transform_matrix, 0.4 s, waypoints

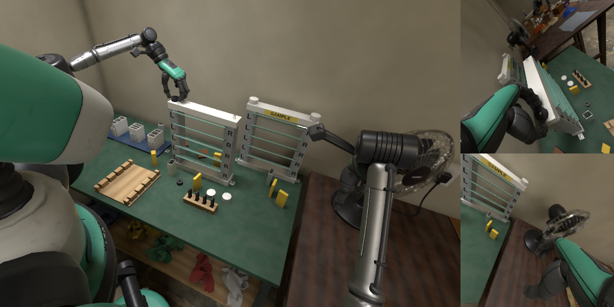R 599 -174 361, 1 -2 -100, 96 27 0, 66, tips 15 6 125, 23 87 126, 6 87 126, -10 40 66, -21 39 60. L 479 504 340, 1 -1 -100, -59 81 -1, 38, tips 16 -20 124, 24 -73 125, 6 -73 125, -10 -41 66, -21 -40 59. Base. Camera 159 -281 721, 50 61 -62, 82 -57 10
right matrix: -0.266 0.964 0.012 0.599 0.964 0.266 -0.025 -0.174 -0.027 0.005 -1.000 0.361; gripper: 0.066; thumb: 0.015 0.006 0.125; index: 0.023 0.087 0.126; middle: 0.006 0.087 0.126; ring: -0.010 0.040 0.066; little: -0.021 0.039 0.060
left matrix: -0.805 -0.593 0.009 0.479 -0.593 0.805 -0.008 0.504 -0.003 -0.012 -1.000 0.340; gripper: 0.038; thumb: 0.016 -0.020 0.124; index: 0.024 -0.073 0.125; middle: 0.006 -0.073 0.125; ring: -0.010 -0.041 0.066; little: -0.021 -0.040 0.059
base: 0.000 0.000 0.000

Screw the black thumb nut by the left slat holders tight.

right gripper: 0.065; thumb: 0.015 0.007 0.125; index: 0.024 0.087 0.126; ring: -0.010 0.040 0.065
left matrix: -0.281 -0.960 0.006 0.478 -0.960 0.281 -0.001 0.504 0.000 -0.006 -1.000 0.352; thumb: 0.015 -0.020 0.124; middle: 0.005 -0.073 0.125; ring: -0.010 -0.041 0.065; little: -0.021 -0.039 0.059
